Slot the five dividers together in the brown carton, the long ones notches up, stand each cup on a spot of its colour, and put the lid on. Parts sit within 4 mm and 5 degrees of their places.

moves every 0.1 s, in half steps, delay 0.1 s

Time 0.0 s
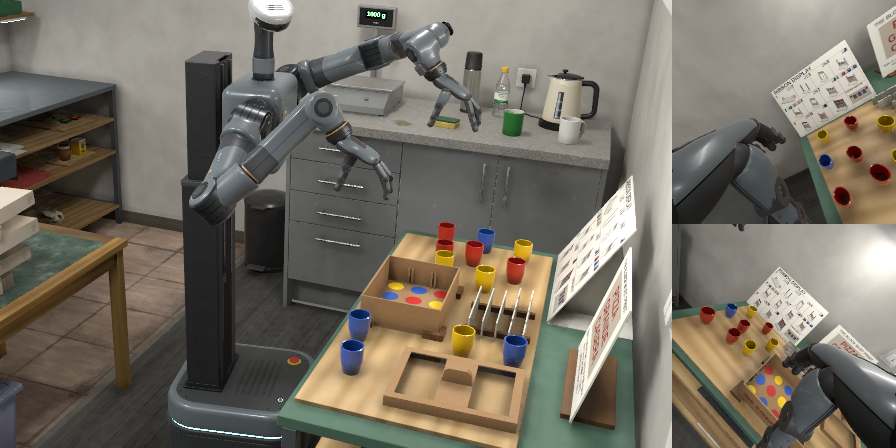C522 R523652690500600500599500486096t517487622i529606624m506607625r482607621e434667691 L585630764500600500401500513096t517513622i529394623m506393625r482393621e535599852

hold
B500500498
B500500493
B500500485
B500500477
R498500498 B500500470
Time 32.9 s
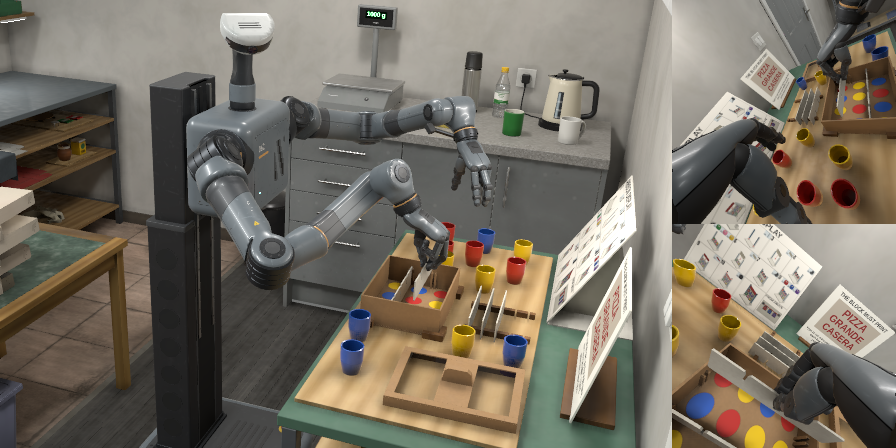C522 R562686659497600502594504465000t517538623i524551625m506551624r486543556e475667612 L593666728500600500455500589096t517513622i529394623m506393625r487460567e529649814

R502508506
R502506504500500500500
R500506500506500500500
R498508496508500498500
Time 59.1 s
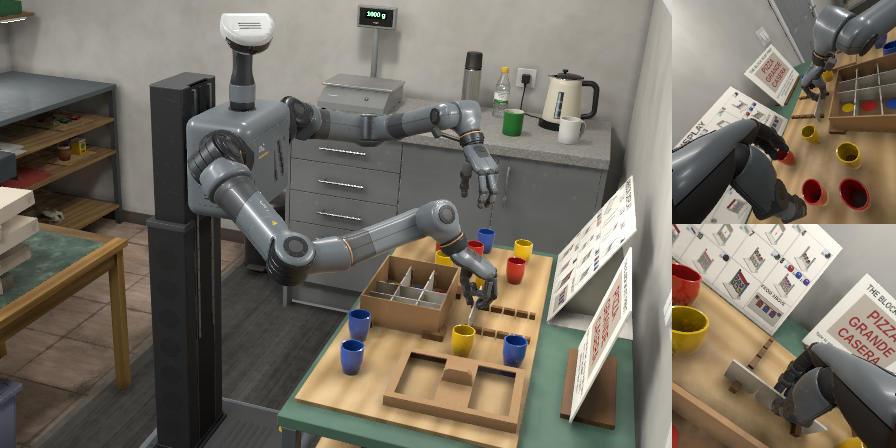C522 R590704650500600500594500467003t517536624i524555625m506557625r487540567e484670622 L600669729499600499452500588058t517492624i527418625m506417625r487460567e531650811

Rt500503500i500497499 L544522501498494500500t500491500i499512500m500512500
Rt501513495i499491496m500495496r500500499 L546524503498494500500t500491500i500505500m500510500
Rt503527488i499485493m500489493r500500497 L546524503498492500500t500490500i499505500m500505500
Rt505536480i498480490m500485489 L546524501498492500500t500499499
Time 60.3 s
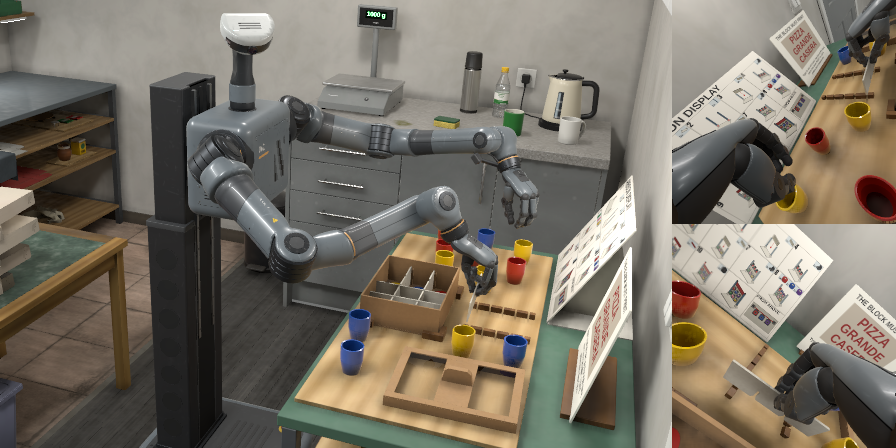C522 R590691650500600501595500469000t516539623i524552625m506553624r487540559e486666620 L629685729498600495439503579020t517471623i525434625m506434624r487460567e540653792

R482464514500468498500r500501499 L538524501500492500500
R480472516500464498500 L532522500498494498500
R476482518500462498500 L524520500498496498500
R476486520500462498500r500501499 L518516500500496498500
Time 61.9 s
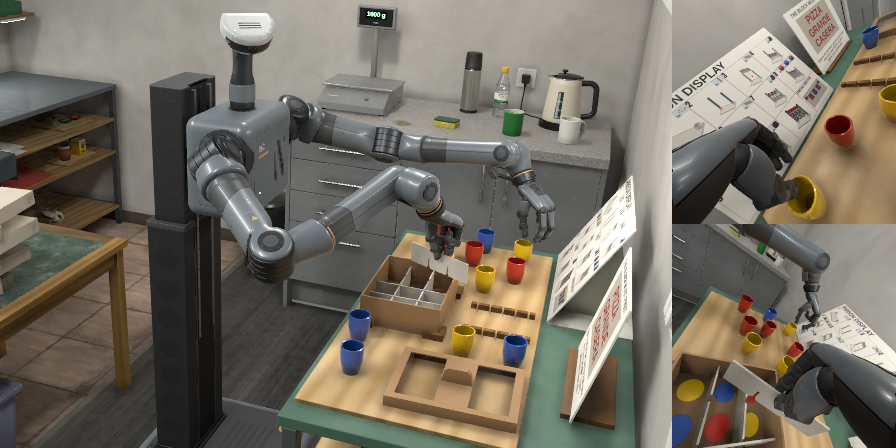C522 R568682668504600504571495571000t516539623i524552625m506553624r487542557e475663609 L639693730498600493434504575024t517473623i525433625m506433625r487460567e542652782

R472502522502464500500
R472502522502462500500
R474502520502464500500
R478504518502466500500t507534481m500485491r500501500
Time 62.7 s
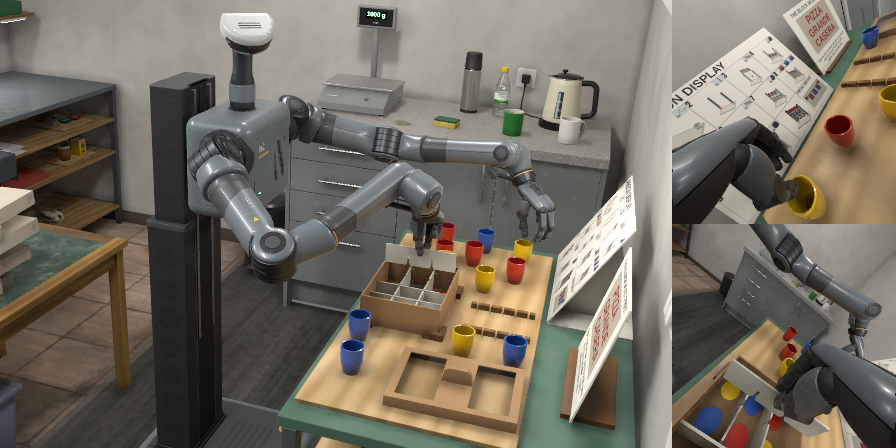C522 R560684676503600508533492594000t517540623i524552625m506553624r486543557e477663611 L639693730498600493434504575024t517473623i525433625m506433625r487460567e542652782

hold
hold
R500504502502500500500
R500508502502498498500
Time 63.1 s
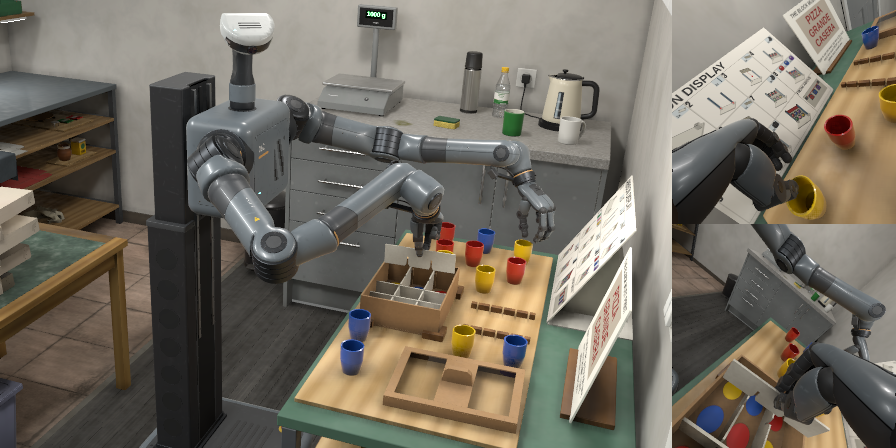C522 R559685676502600508532492594000t517540623i524552625m506553624r486543557e477664611 L639693730498600493434504575024t517473623i525433625m506433625r487460567e542652782

R498510502500498496500
R496510502498500494500
R494508502
R496506502500500500500
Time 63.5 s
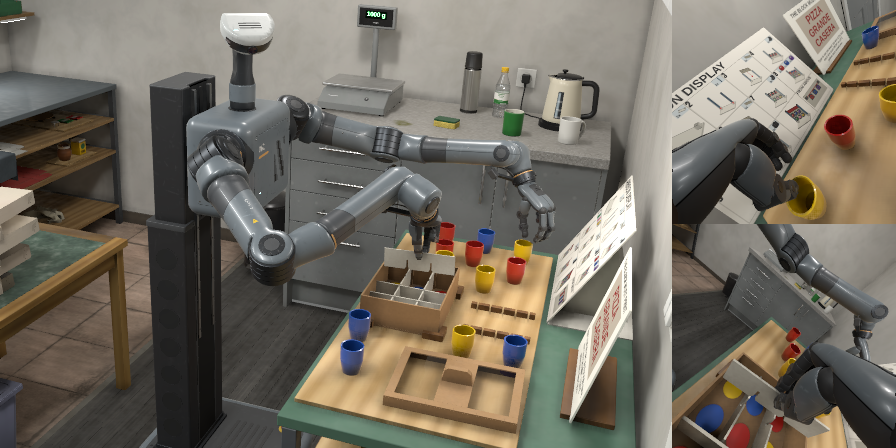C522 R559687676505600507532491594000t517540623i524552625m506553624r486543557e476665611 L639693730498600493434504575024t517473623i525433625m506433625r487460567e542652782

R500506500502500506500
R504508498502500510500
R504514498502500508500t507534482i498478489
R504520498502500504500
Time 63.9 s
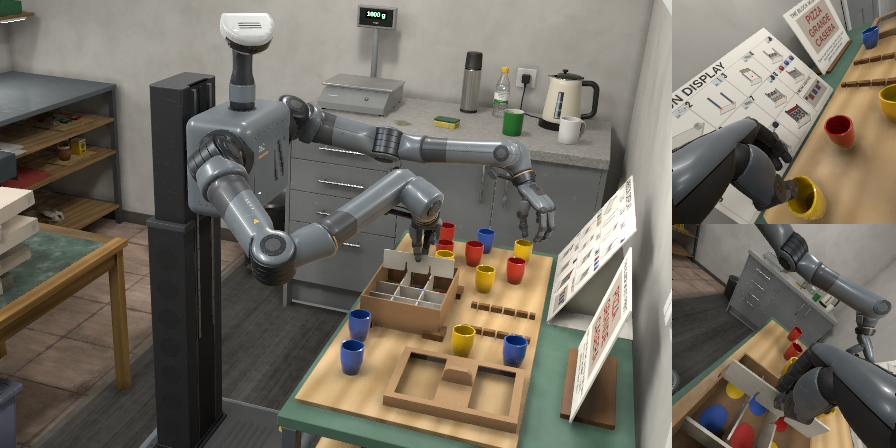C522 R559689676500600509532492594000t517540623i524552625m506553624r486543557e477665612 L640693730498600493434504575024t517473623i525433625m506433625r487460567e542652782

R502526500
R500532500
R500538500
R500540500
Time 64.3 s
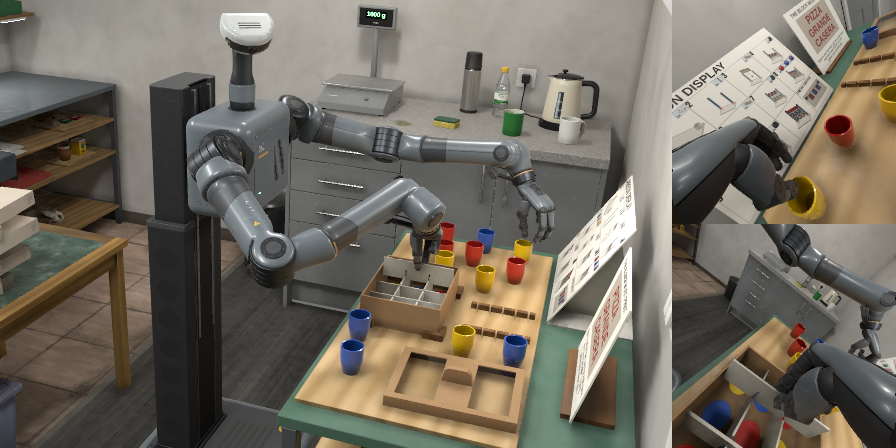C522 R560696676499600509532491594000t517540623i524552625m506553624r486543557e476668613 L639693730498600493434504575024t517473623i525433625m506433625r487460567e542652782

R500536500
R498532500
R500524500
R500516500
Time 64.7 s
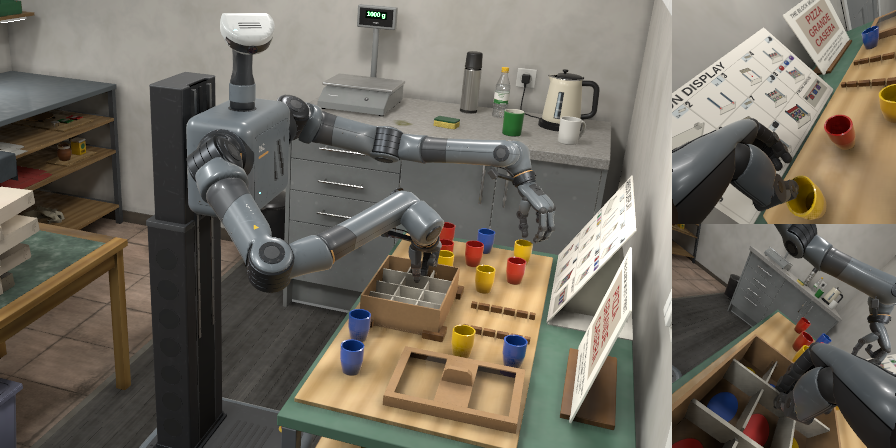C522 R560703676499600509532491594000t517540623i524552625m506553624r486543557e475670614 L639693730498600493434504575024t517473623i525433625m506433625r487460567e542652782

hold
hold
Rt505526488i499483492m500489494 L500510500t500497500i500503500m500503500
R500500500t502509497i500494498m500496498 L498520500t500495500i500505500m500505500
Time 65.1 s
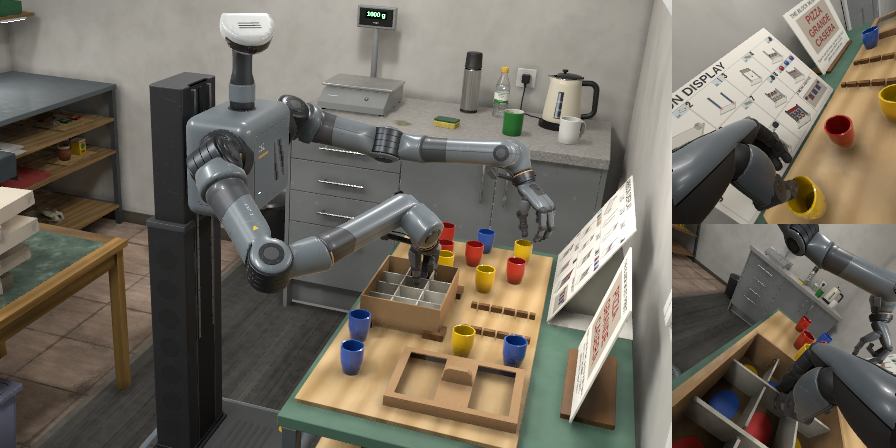C522 R560703676500600509532491594000t517539623i524552625m506553624r486543557e474671614 L639694730498600493434504575023t517473623i525433625m506433625r487460567e542652782

Rt500499500i500501500m500501500 L498530500m500506500
Rt500499500i500501500m500501500 L500532500t500496500i500505500m500506500
Rt500499500i500502500m500502500 L500526500t500496500i500505500m500506500
R500498500t500499500i500502500m500502500 L500516498t500496500i500505500m500506500
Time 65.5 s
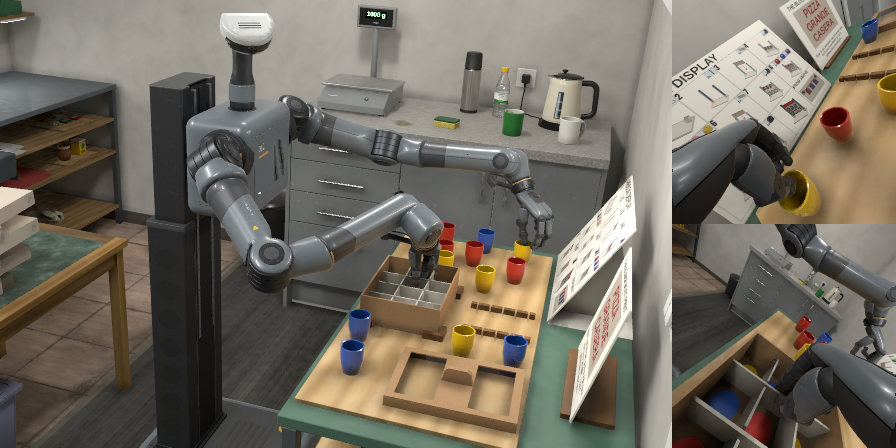C522 R560703676499600509532492594001t517537623i524555625m506555624r486543557e474670614 L639700730498600493433504575011t517468623i525439625m506441625r487460567e542654782

R498488500t500495500i501507500m500506500r500499501 Lt500496500i499505500m500506500
R498476498t500488500i501513499m500511500r500499505 Lt500496500i499505500m500506500
R498458494t500490500m500510500r500497507 Lt500496500i499506500
R494448484t500494500i501507499m500507500r500498507 Lt500496500
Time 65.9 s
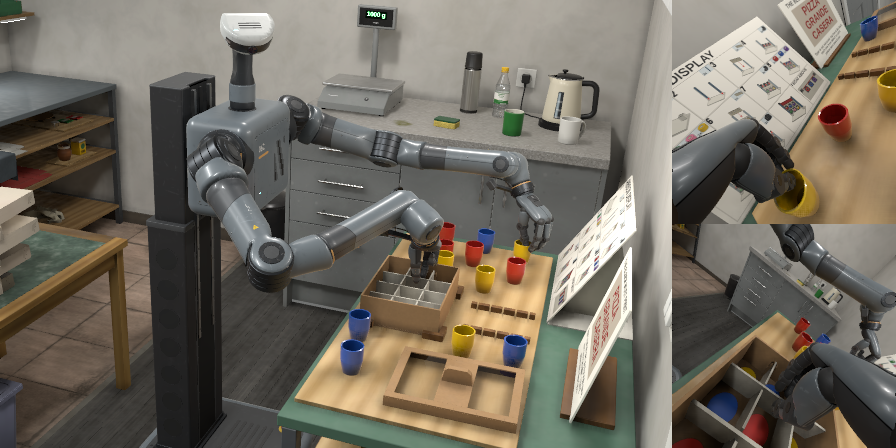C522 R559698675500600509532491594020t517528623i525565625m506564624r487541561e475669613 L639701730498600493434504575001t517463624i524445625m506447625r487460567e542655781

R481452462i500502500r500499505 Lt500496499i500503499m500503498
R469464438498500502500r500500503 Lt502486495i499507497m500508496r500500498
R461480421r500500502 Lt503476489i499511494m500512493r500500497
R461492417 L498498500t504474488i499513494m500513493
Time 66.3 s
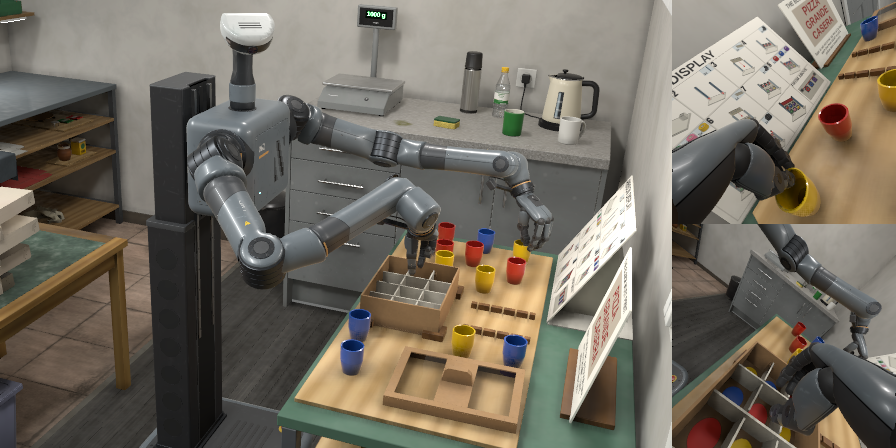C522 R554690664499600508532493594024t516527623i525567625m506567624r487540566e468665607 L639701730498600493434504575000t517461623i524447624m506449624r487460565e542655781

R461500417500500502500 L498486500t503474488i499514494m500513493r500500497
R459500417 L498470500r500500497
R459500417498500502500 L490450496500502498500
R459500417e450476477 L478434490500504500500r500500497e500482530
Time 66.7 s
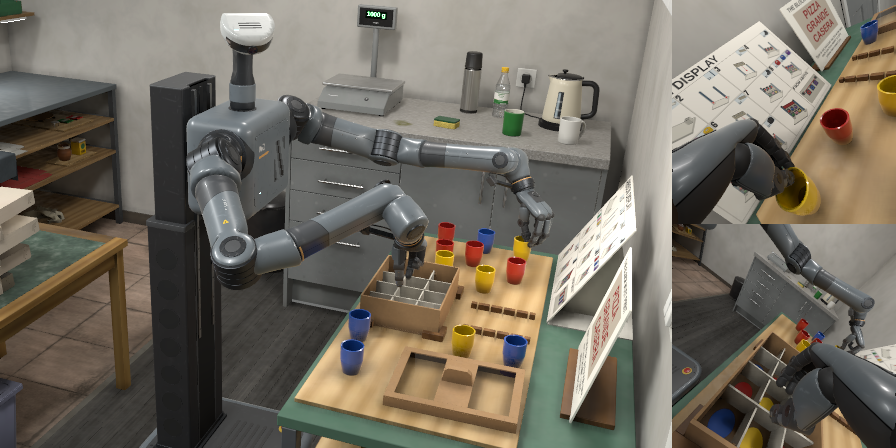C522 R545690646499600508532493594024t516527623i525567625m506567624r487540567e456662601 L638695729499600493434504575000t517460623i524448624m506450624r487460562e542654783

R459498417498500504500 L456430477498506500500
R459498419 L436438467498508500500
R459500419 L421456461500508500500r500499497
R461500417 L413470457500508502500
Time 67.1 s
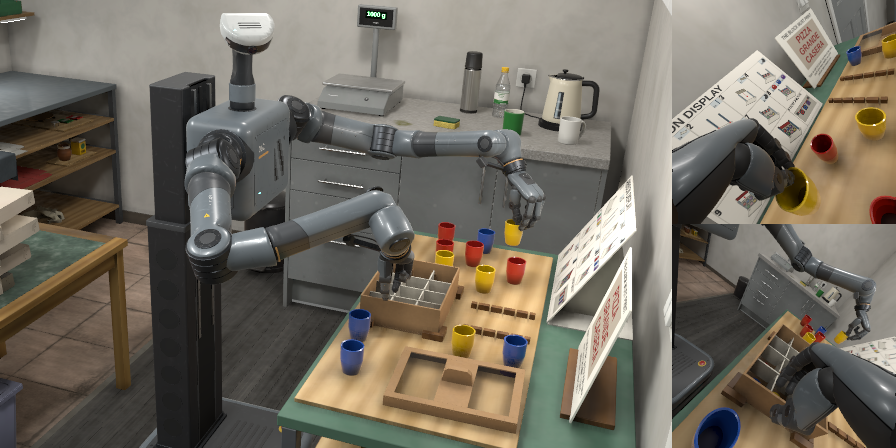C522 R536690628498600507532494594024t516527623i525567625m506567624r487540567e446658597 L626682723499600493438505578000t517460623i524448624m506450624r487460559e539653793

R461500415498500502500 L409484453500508502500
R461500417 L409492453500506502500
R461500417498500502500 L409498453500506502500r500499499
R459502419 L409500453500508500500
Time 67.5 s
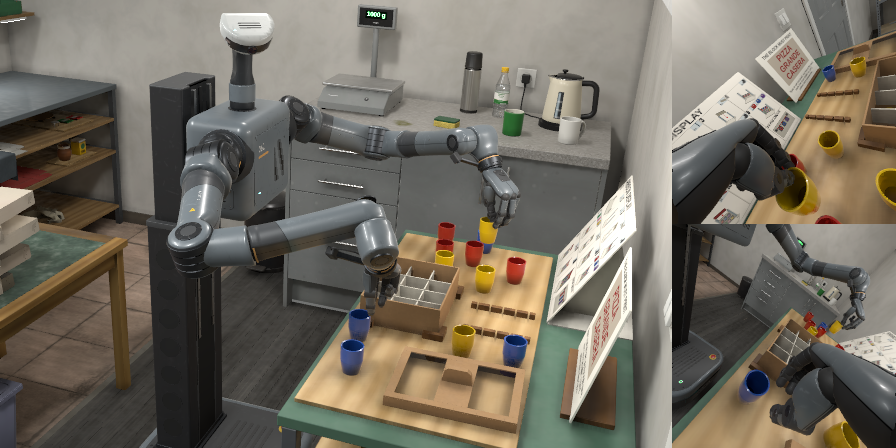C522 R527690610497600506532495594024t516527623i525567625m506567624r487540567e438654595 L606680713498600493442505581000t517460623i524448624m506450624r487459557e535657800

R463504425498500502500 L409500453500508500500
R469508436 L407500453498508502500
R479512454498500502500 L409500453498508502500e494508506
R486514474e496492498 L409500453500508502500
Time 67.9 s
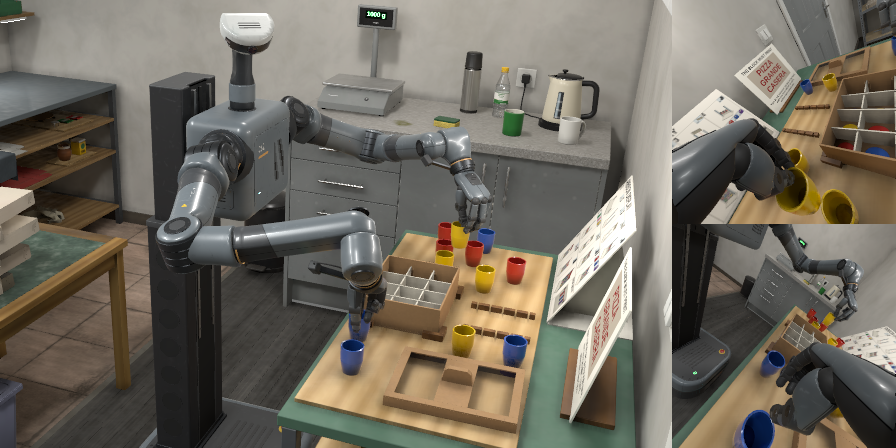C522 R520691596496600506532496594024t516527623i525567625m506567624r487540567e434652595 L586680702498600493446505584000t517460623i524448624m506450624r487458556e533660802

R494510490 L409500453500508500500
R498504498 L409500453500506500500
L409500453500506502500
L411500453500508502500
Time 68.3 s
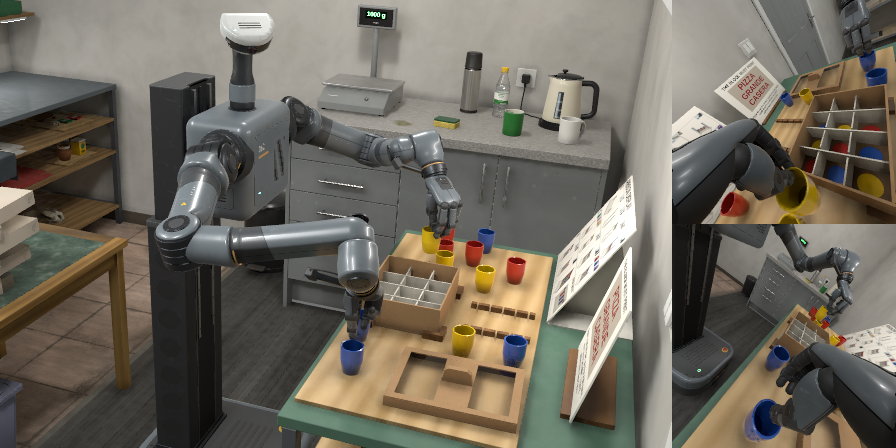C522 R520693595496600505532496595024t516527623i525567625m506567624r487540567e434652595 L566680692498600493450505587000t517460623i524448624m506450624r487458556e533662800

L415508457500508500500
L425516461500506500500
L450524475500504502500
L474526488498504502500
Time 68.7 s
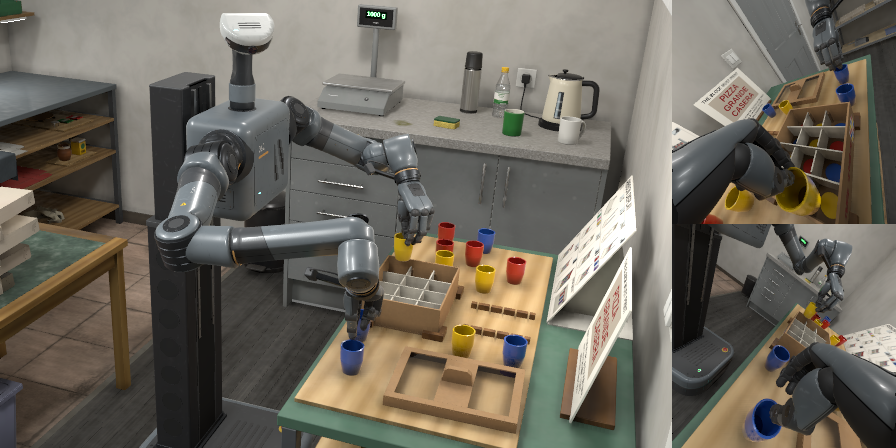C522 R519693595496600505532496595024t516527623i525567625m506567624r487540567e434652595 L551683684497600493454505589000t517460623i524448624m506450624r487458556e533666795

L492518496
L498506500
hold
hold
L500510502498508498500
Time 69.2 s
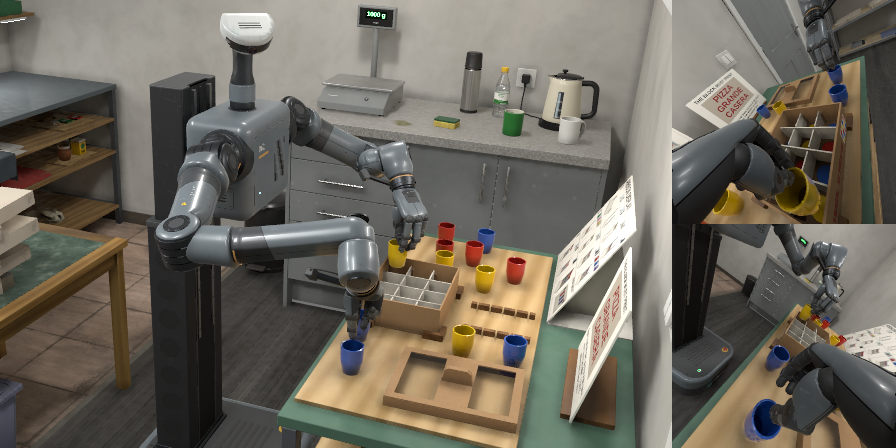C522 R520693595496600505532496595024t516527623i525567625m506567624r487540567e434651595 L550685684497600492455505589000t517460623i524448624m506450624r487458556e532668795

L500522502496516496500
L500538502494516496500
L500546502494514496500
L500546502
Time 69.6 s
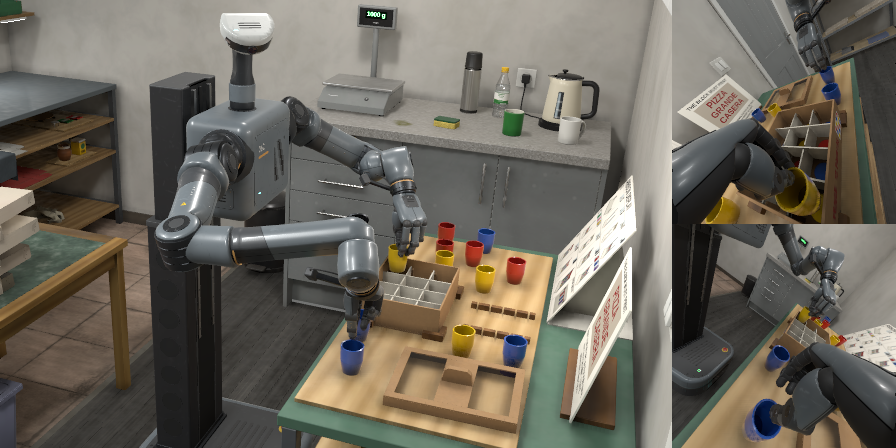C522 R520693595496600505532496595024t516527623i525567625m506567624r487540567e434652595 L550691684498599490465509593000t517460623i524448624m506450624r487458556e529670798

L500540500
L500528500
L498518500
L498508500
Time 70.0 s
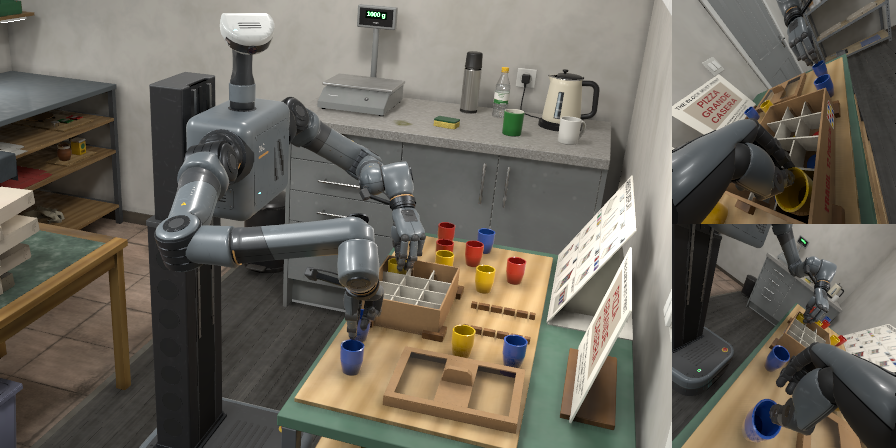C522 R520693595496600505532496595024t516527623i525567625m506567624r487540567e434651595 L550699684499599489467510594000t517460623i524448624m506450624r487458556e527673799

L500502500
hold
hold
R500508500t500501500i500498500m500499500 Lt503478490i499512494m500511494r500499500
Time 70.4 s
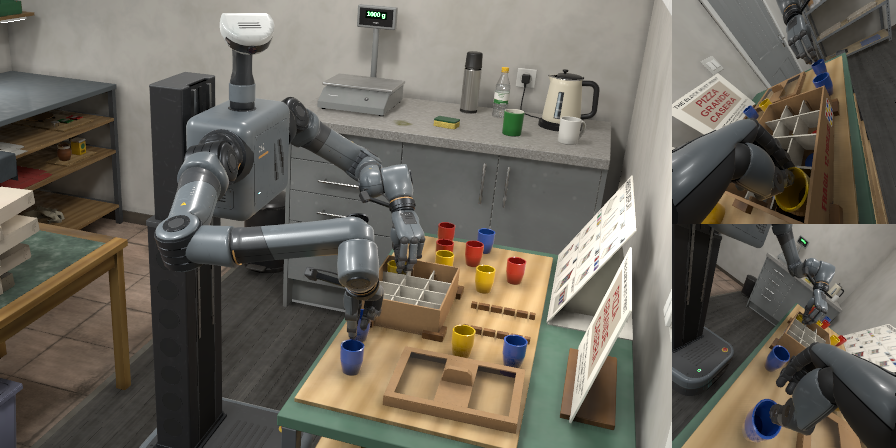C522 R520693595496600505532496595024t516527623i525567625m506567624r487540567e434651595 L550700684499599489467510594000t517460623i524448624m506450624r487458556e527673799

R500520500t500505500i500495500m500495500 L500502502t501491497i500505498m500505498
R500528500 Lt500501500i500499500m500499500r500501500
R500530500i500495500m500495500 Lt500501500i500499500r500501500
R500524502t500504500i500495500m500495500 Lt500501500i500498500m500498500
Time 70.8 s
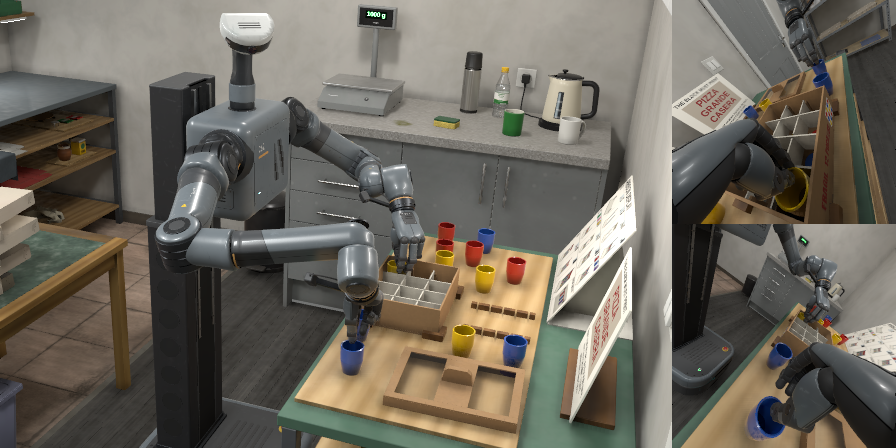C522 R520697595496600505532496595016t517531623i525563625m506563624r487540567e434654595 L550700684499599489467510594000t517462623i524447625m506449625r487458556e527673799

R502516502t500504500i500495500m500495500 L500500500t500502500i500498500m500497500
R502508500t500504500i499495500m500495500 L500490500t500504500i500495500m500494500r500500501
Rt500504500i499494500m500495500 L502478500t500511500i501487500m500485500r500501505
Rt500504500i499494500m500495500 L510462506t500511500m500486500r500501507
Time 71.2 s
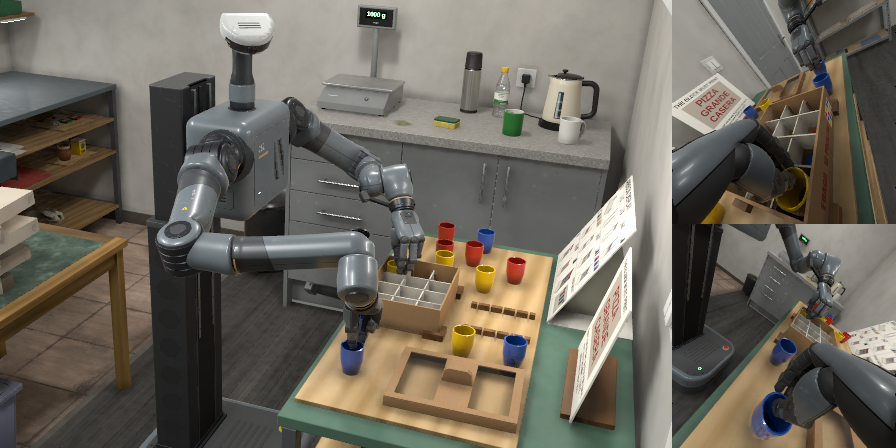C522 R520700595496600505533496594006t517535623i524557625m506557625r487540567e434655596 L550698684499599489467510594005t517465623i524443624m506445624r487458557e527672799

Rt500504500m500495500 L518456518t500507500i501492500m500490500r500501507
Rt500504500i500497499 L537466537502498502500m500497500r500501505
Rt501505499i500496499m500498499 L555482553r500500503
R500498500500500502500t502515494i499491496m500494496r500500498 L565492561502496502500r500500502
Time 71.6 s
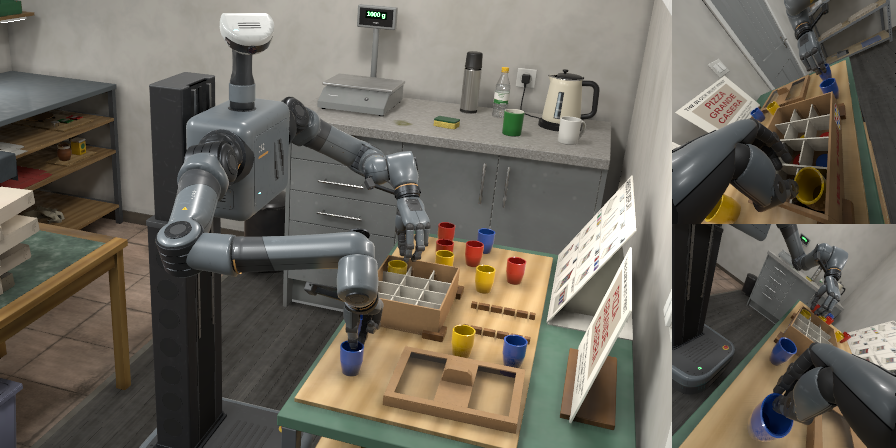C522 R520700595496600505532496595000t516537624i524553625m506553625r487540567e434655596 L556691690498599490466509594024t517473623i525433624m506433624r487460565e528666804

Rt503525488i499486494m500489493r500500497 L567498563
R500500502t504527487i499485493m500488493 L565500561502496500500r500500501
R500498502r500500497 L565500563502496500500
R500486500i499485493r500500497 L565500563
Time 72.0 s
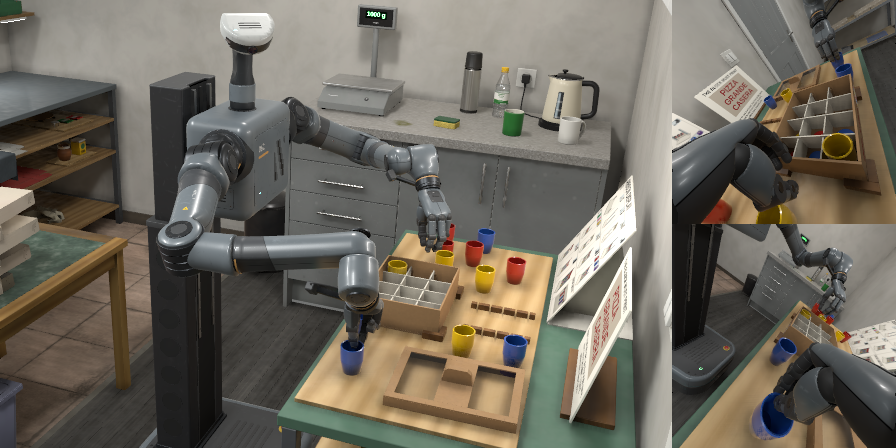C522 R520700595495600505533497595000t516540623i524552625m506552624r487540564e434655596 L570690703498600491463508593024t517473623i525433624m506433624r487460566e526662811

R500470502 L565500563502496500500
R502448510500504500500r500500497 L565500563502496502500
R506432522500508500500 L565500563502496502500
R515430546500510500500 L565500563
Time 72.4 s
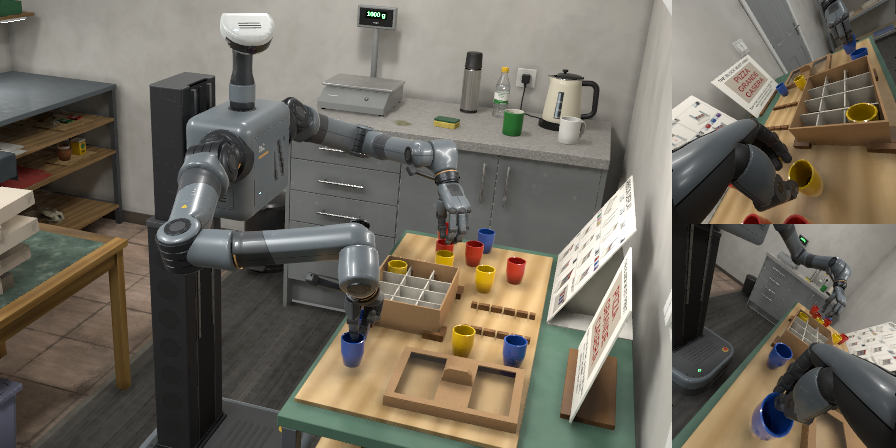C522 R520692596495600505534497594000t516540623i524552625m506552624r487540560e433651595 L584690717497600491461507592024t517473623i525433624m506433624r487460567e525658815

R521438570502510500500r500501498 L565498563502496500500
R527454588502512500500e500488498 L567500563502496500500
R531472598500512500500e506492498 L567500563502496500500
R531486600500512500500r500501498e514498498 L565500561502496500500
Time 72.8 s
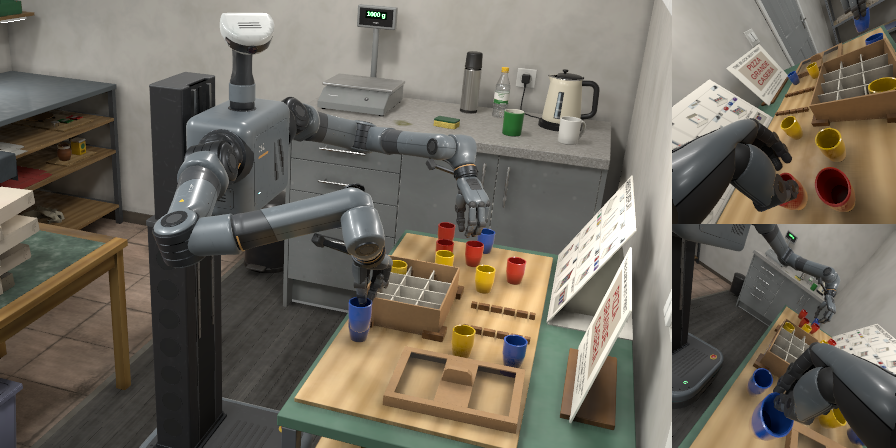C522 R525680612496600506542496591000t516540623i524552625m506552624r487541558e434648594 L599690730497600492459506591024t517473623i525433624m506433624r487460567e526655815

R531496600502512500500 L565502561502496500500
R531498602502512498500 L559504555
R531500602502512498500 L551508549502498500500
R529508596502512498500 L536512534502498500500
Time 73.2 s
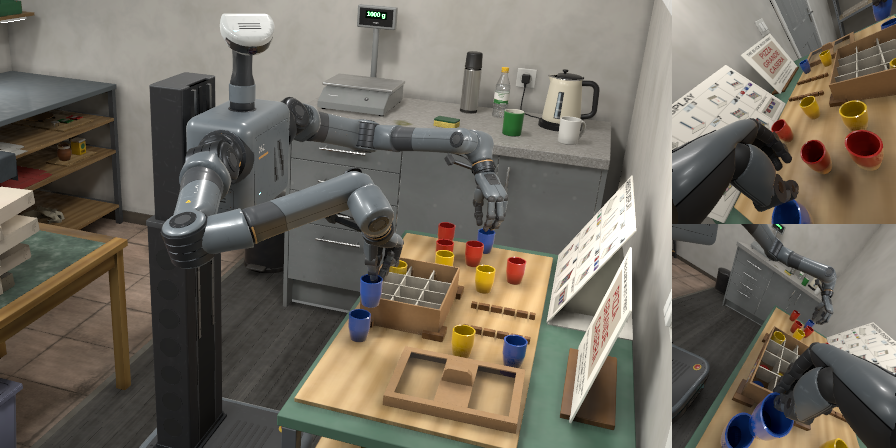C522 R532679634496600506550496587000t516540623i524552625m506552624r487542556e440651595 L612691743497600493457505590024t517473623i525433624m506433624r487460567e529655812

R525516584500510498500 L520516518
R515524556500506498500 L508510508
R508528528502504500500
R502518510502504500500
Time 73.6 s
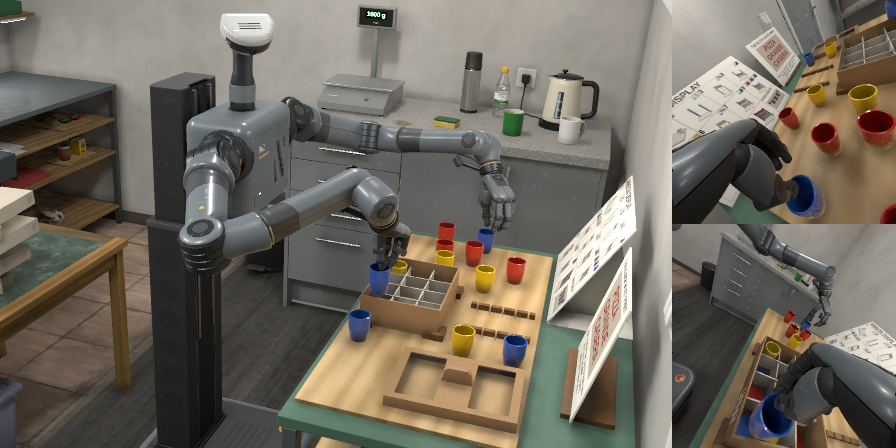C522 R537683649497600507555496583000t516540623i524552625m506552624r487542556e445655596 L616694747496600494456504590024t517473623i525433624m506433624r487460567e530655810

R500506502
hold
hold
R498514500502496496500
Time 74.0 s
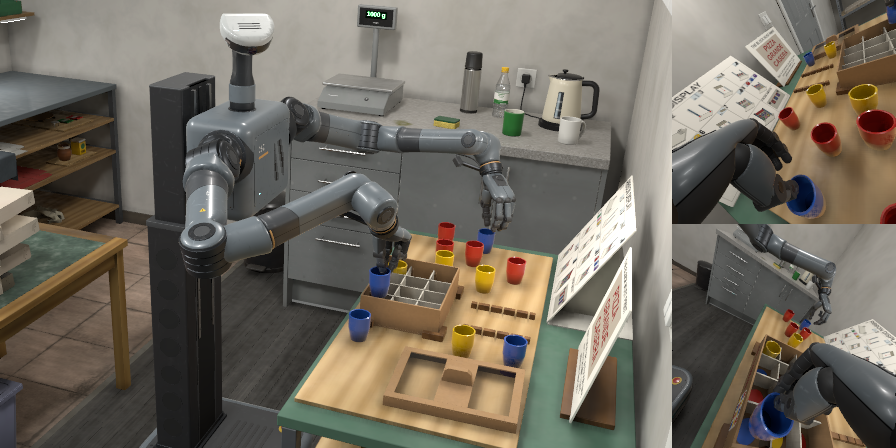C522 R537685650497600507556496582000t516540623i524552625m506552624r487542556e445655596 L616693747497600494456504590024t517473623i525433624m506433624r487460567e530655810

R496530500506494494500
R496544500506496496500
R498550500504496496500
R500546500
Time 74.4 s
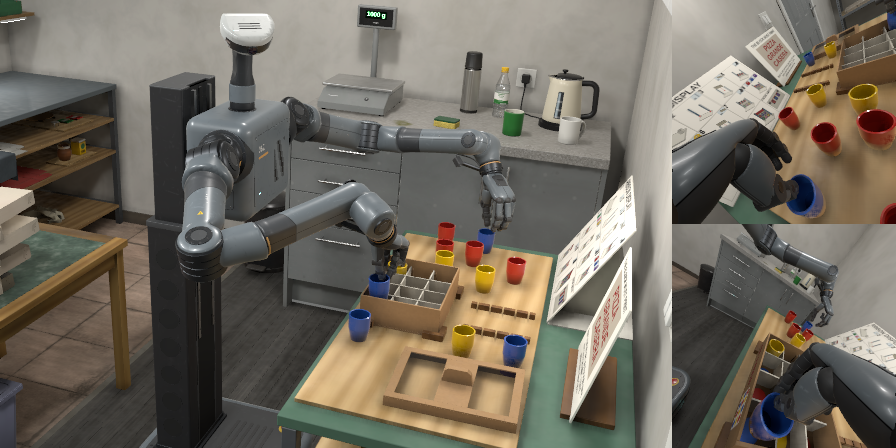C522 R536692650500599511554491584000t516540623i524552625m506552624r487542556e442659597 L616693747497600494456504590024t517473623i525433624m506433624r487460567e530655810

R500536500 L500500500
R500524500
R500514500
R500506500
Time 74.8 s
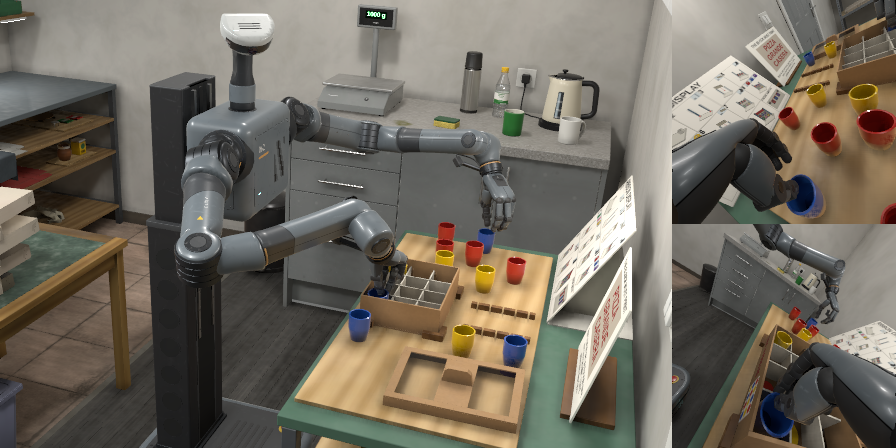C522 R537699650500599511553491584000t516540623i524552625m506552624r487542556e441661598 L616693747497600494456504590024t517473623i525433624m506433624r487460567e530655810

hold
hold
Rt502513495i499492497m500494497 L500510498500498500500t500496500i500504500m500505500
R500504498t500499500i500499500m500499500 L500520498
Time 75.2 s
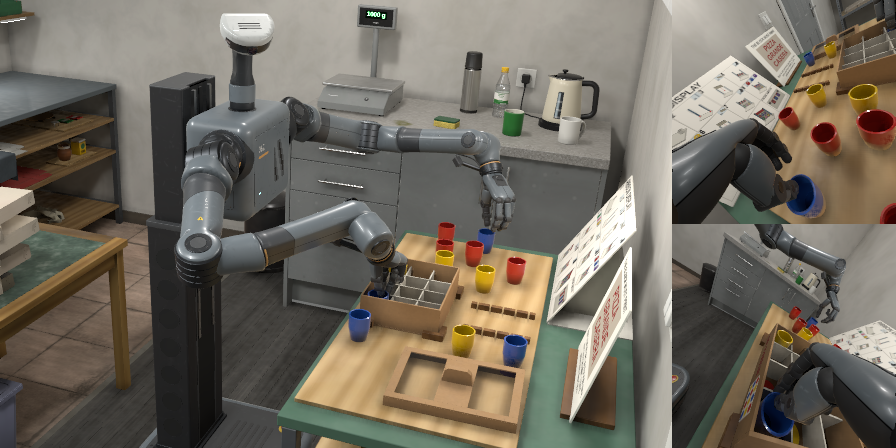C522 R537699650500599511553491584000t516540623i524552625m506552624r487542556e441662598 L616693747497600494456504590024t517473623i525433624m506433624r487460567e529655810

Ri500501500m500501500 L498528500t500496500i500504500
R500502500t500499500i500502500m500502500 L500530500t500497500i500505500m500505500
Rt500499500i500503500m500502500 L500524500t500497500m500505500e498502500
R500500500t500498500i500503500m500503500 L500516500t500497500i500505500m500505500
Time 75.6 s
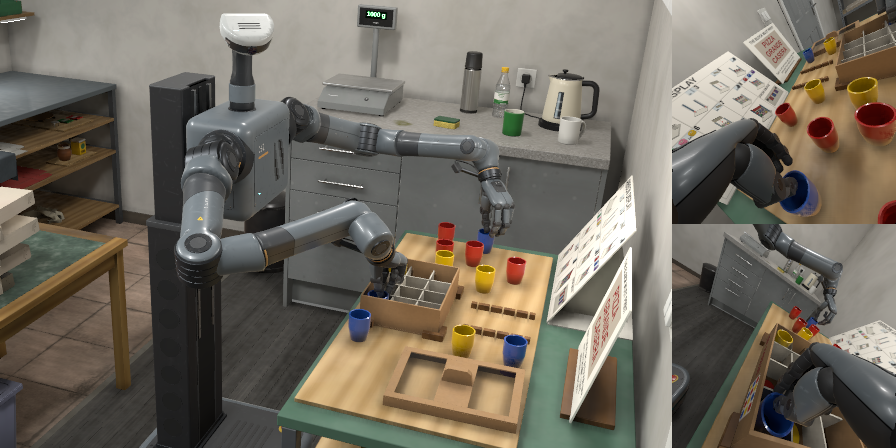C522 R537700650500599511553491584000t516537623i524554625m506553624r487542556e441662598 L616699746497600494455504589015t517469623i525438625m506438624r487460567e529657810

R498492500t500491500i501514501m500510500r500499504 Lt500497500i500505500m500505500
R500480500500502500500t500489500i502516500m500512500r500498506 Lt500497500i500505500m500505500
R504468498500506500500t501492500i501511499r500498506 Lt500496500i500505500m500505500
R508462494500512500500i500503499r500499506 Lt500496500i500505500m500504500
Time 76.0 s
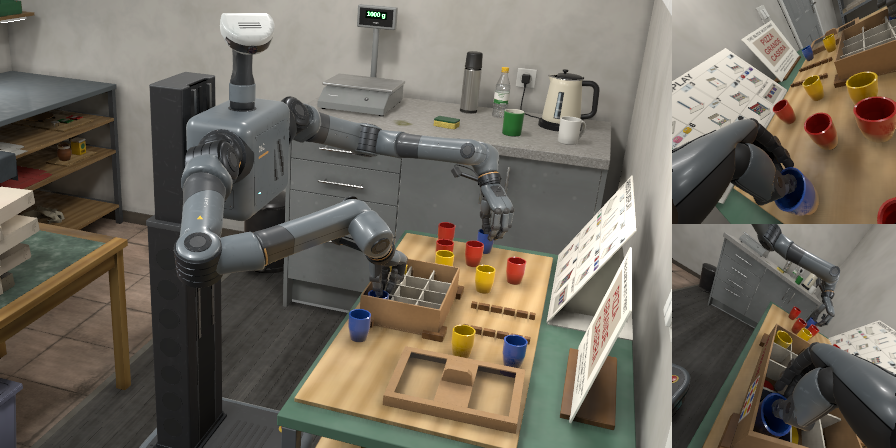C522 R537697650500599511554491584020t516529623i525567625m506564624r487540561e441660597 L616701746497600494455504589004t517465623i524444625m506445625r487460567e529657810

R520468484500518500500i500499500r500500505 Lt500496500
R534476474500524502500 Lt500498500m500501500
R542486471500528502500i500499500 Lt501493498i500504498m500504498r500500499
R546494469498530500500 Lt501486495i499508497m500507496r500500497
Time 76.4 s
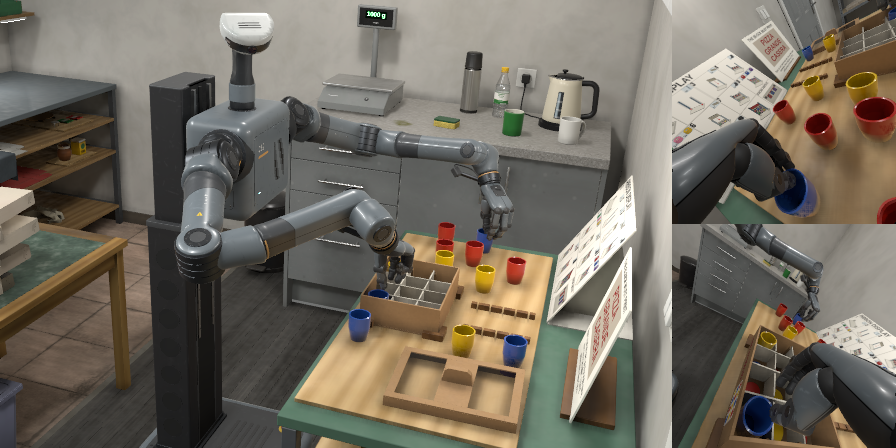C522 R542690646501599511566491575024t517527623i525568625m506567624r487540566e443658597 L616701746497600494455504589000t517463624i524447625m506448625r487460567e529657810

R546500467498530500500 Lt502480491i499510495m500510494
R546500467498530500500 L500498500r500500497
R546500469500530500500 L500486500t503480492i499512495m500510495r500500497
R546500469500530500500 L498470498
